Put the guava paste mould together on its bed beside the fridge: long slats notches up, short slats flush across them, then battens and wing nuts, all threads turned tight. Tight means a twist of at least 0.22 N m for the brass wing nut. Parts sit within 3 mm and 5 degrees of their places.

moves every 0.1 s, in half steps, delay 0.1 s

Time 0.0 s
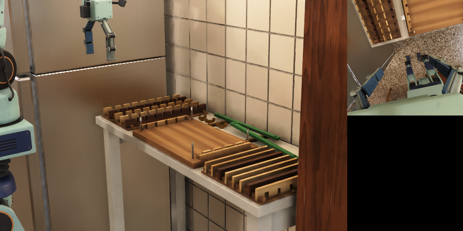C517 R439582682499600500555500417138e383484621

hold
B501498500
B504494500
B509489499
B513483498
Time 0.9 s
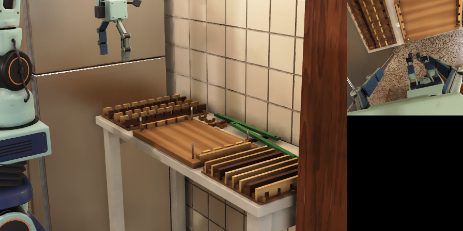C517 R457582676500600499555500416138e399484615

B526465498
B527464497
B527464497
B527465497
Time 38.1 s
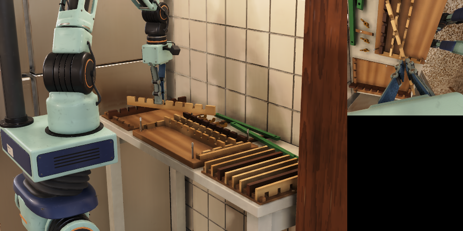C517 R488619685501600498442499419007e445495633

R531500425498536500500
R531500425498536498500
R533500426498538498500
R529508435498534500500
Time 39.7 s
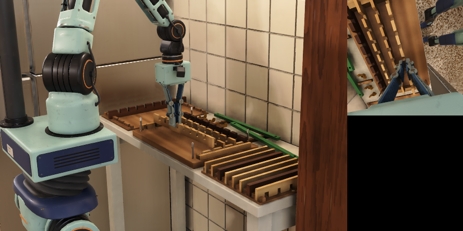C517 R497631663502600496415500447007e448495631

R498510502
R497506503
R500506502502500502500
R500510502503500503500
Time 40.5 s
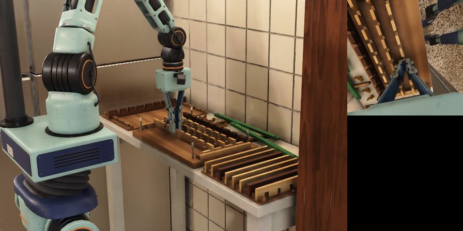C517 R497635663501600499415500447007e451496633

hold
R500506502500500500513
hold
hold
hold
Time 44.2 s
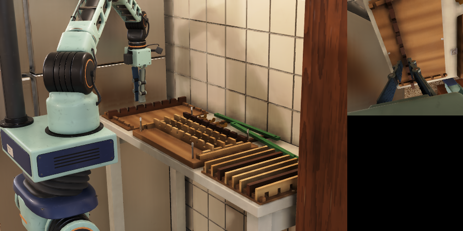C517 R465632744500600500554500416020e447526665

R500518500
R500524500
R500526498
R500522498
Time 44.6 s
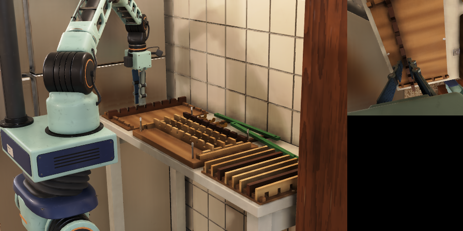C517 R465636744500600500554500416020e447528667

R500518500
R500510500
hold
hold
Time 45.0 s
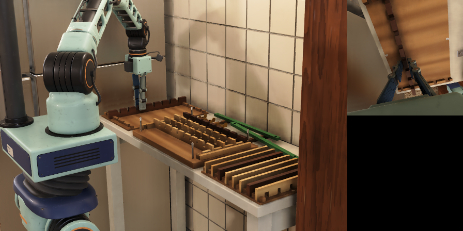C517 R465639744500600500554500416020e448529667

R500500500498500500480
hold
hold
hold
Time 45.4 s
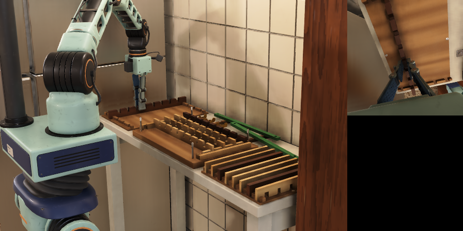C517 R465639744501600499554499416012e447529667

hold
hold
R500496500
R500478500
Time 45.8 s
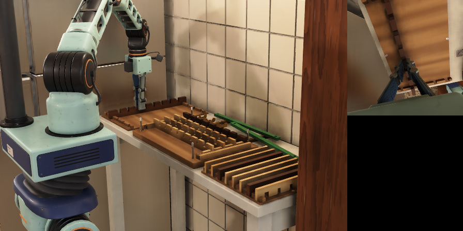C517 R465639744501600499554499416011e447529667

R501456496
R506440483500508498500
R510432465500518498500
R514436446500528500500
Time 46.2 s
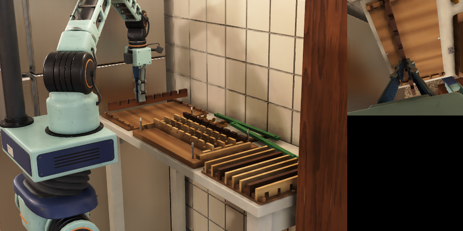C517 R466628740501600500548499412011e446521662

R517446432500534500500
R521468427498536500500
R520486429498536500500
R520498431498538500500
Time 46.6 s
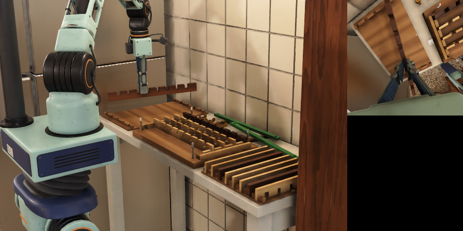C517 R470620725502600500523500403011e445508651

R520498431498538500500
R520498431498536500500
R520500429498536500500
R520502429498538500500
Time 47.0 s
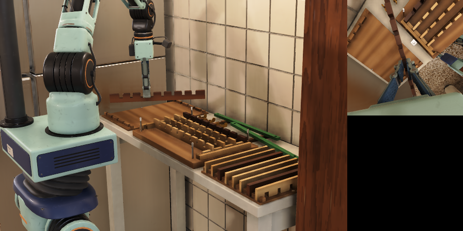C517 R475620708502600499491500400011e444501643

R520500429498538500500
R518498428498536500500
R520500429498536498500
R520500429498538498500
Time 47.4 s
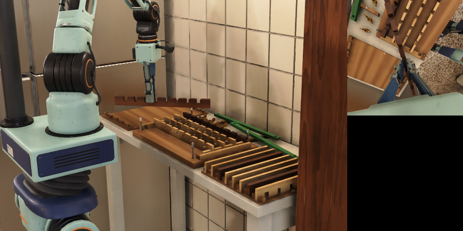C517 R479620694502600499467499406011e443496634

R520500431500538500500
R520500429500536500500
R521500427498536500500
R520500429498536500500
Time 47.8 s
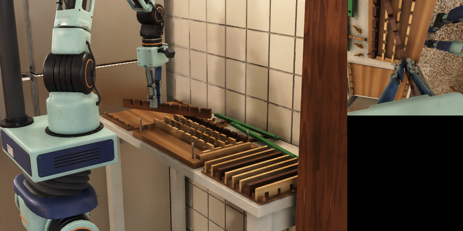C517 R484620677502600498439500421011e443491626

R520500431498538500500
R520500429498538500500
R520502431498536498500
R518514440498530498500
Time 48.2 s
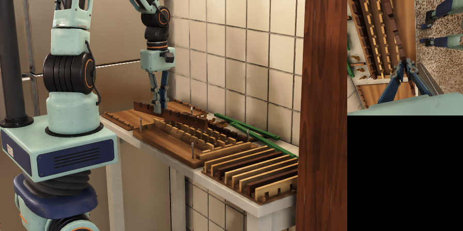C517 R487620663502600498422500438011e442489619

R512530456498522500500
R507540477498512500500
R503538495
R500524500500500500500
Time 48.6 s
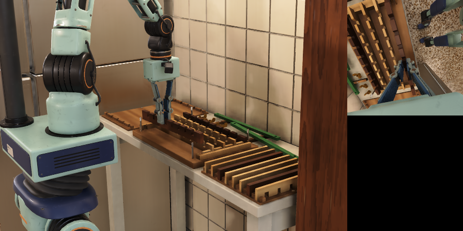C517 R489627657502600497415500447011e445490622

hold
hold
hold
R500508502
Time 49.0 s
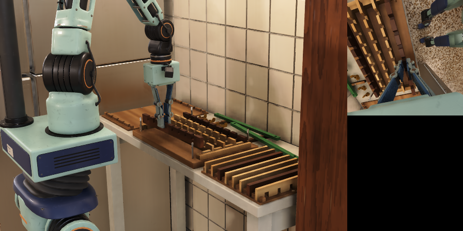C517 R489628657502600497416500446011e445490623

R500516500500502500500
R500516500
R500514500
R497510503
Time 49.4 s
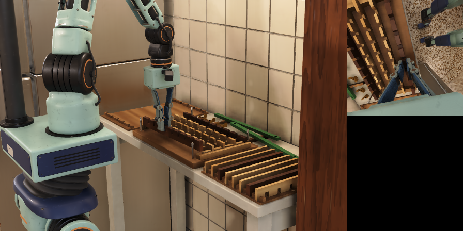C517 R489632657502600497415500447011e446492625

hold
R499506504502500500500
R500510502503500503500
R500516502
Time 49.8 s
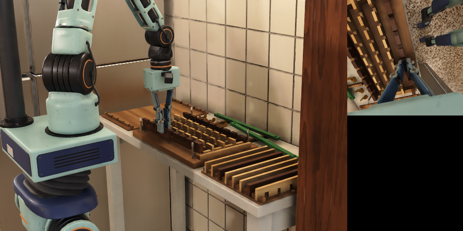C517 R489634658500600499415500447011e448492626

R500518502502500500500
R500512502
hold
hold
R498504502500500500510
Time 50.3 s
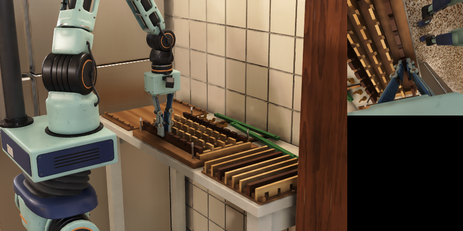C517 R489635658500600499415500447011e449493627

R498504502500500500509
hold
hold
R502490498
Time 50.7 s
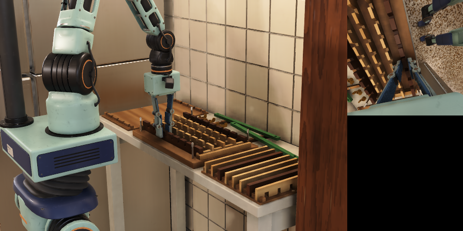C517 R489636658500600499415500447020e449493628

R502472498
R511458488500492500500
R525456471500480500500
R540462458500470500500
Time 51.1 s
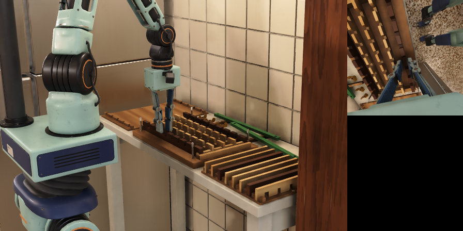C517 R490629656500600500418500443020e447490621

R546470451500464500500
R546480449498464500500
R544488452498464500500
R543494454498464500500
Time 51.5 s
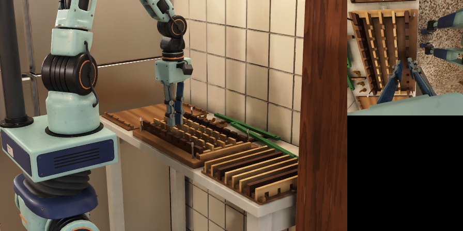C517 R501623644500600500438500422020e450488614

R546498453498464500500
R546500453498464500500
R544502452498464500500
R544500451500464498500
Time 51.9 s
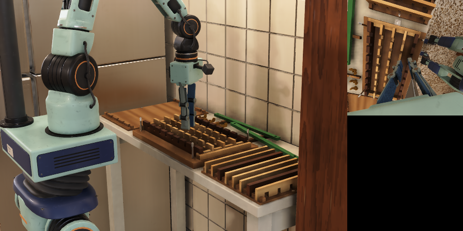C517 R509623635500600499458500409020e455489612

R546500451500464498500
R544500452498464500500
R544502452498464500500
R546500451498464500500
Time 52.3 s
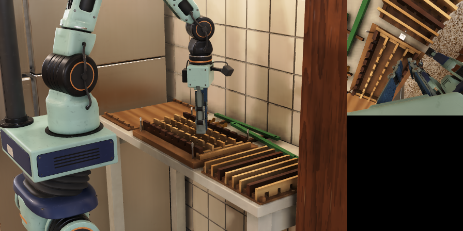C517 R519623625500600500484500401020e460490609

R544500451498464500500
R544500452498464498500
R546500453500464498500
R544504452500464500500
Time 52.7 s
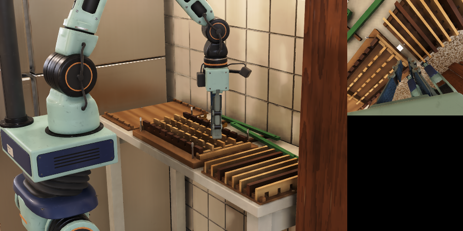C517 R530623613500600500515500401020e467491607

R544510452498464500500
R546518451498464500500
R546526451500464498500
R541528454500468498500
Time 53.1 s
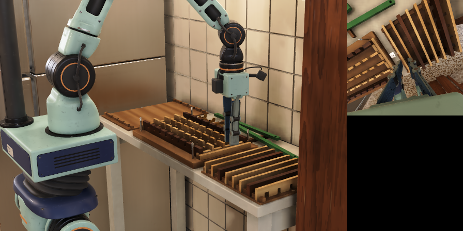C517 R538626604500600500538500408020e476495603

R535526463498474498500
R522520476498482500500
R509510490
hold
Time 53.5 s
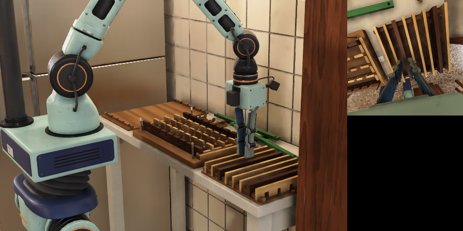C517 R544631597500600499553500415020e482499601

R500498500500500498500
hold
hold
R500510502
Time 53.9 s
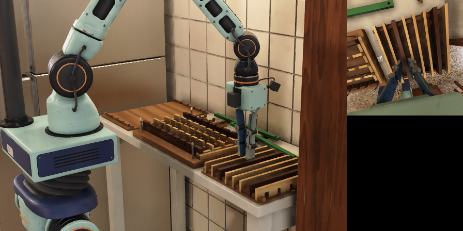C517 R544631597501600500554499416020e482498601

R500518502
R500526502
R498528502e518514510
R498526502502500502500
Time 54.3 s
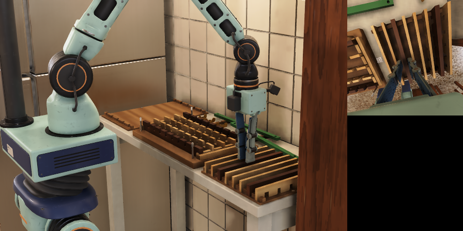C517 R544636597500600500554499416020e485501602

R500520502
R500510500
hold
hold
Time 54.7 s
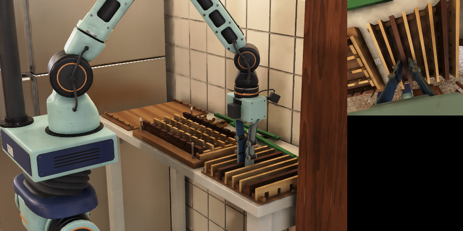C517 R544639597500600500554500416020e487502602

hold
R500500500500500500480
hold
hold
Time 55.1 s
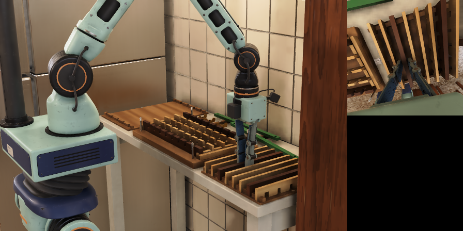C517 R544639597500600500554500416016e487502602

hold
hold
hold
R500496500
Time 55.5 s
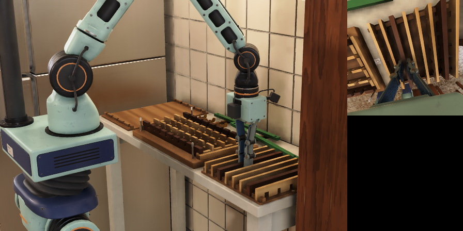C517 R544639597500600500554500416011e487502602

R500480500
R498460502
R491444514
R480436532
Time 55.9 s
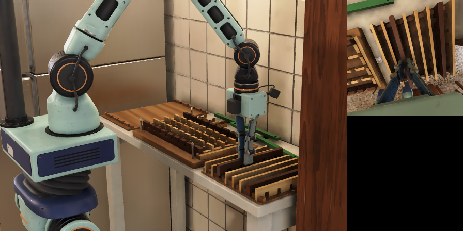C517 R544633598500600500553500416011e481498602

R468436552
R456448568
R450468577
R448486583
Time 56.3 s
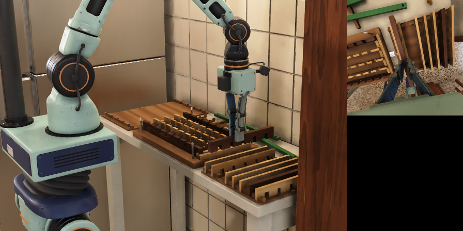C517 R536621610500600500553500415011e469492605

R445496588500500500500
R445498588
R443500588
R445500588
